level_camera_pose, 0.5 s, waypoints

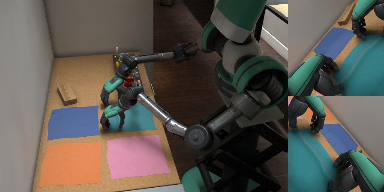R -164 939 1336, 0 100 0, -88 0 -48, 41, tips 15 18 124, 21 75 125, 4 75 125, -13 76 122, -28 78 110. L -147 939 1162, 1 100 -1, 98 -1 -20, 41, tips 15 -19 124, 21 -75 125, 4 -75 125, -13 -76 122, -28 -78 109. Base. Camera 1763, -1 56 83, 100 1 0
R459735584500600500412500452041t500500500i500500500m500500500r500500500l500500500 L463735540501600499598499480041t500500500i500500500m500500500r500500500l500500500 B500500500

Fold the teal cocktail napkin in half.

R459737584500600500412500452041 L463737541501600499598499480042i500501500r500501500
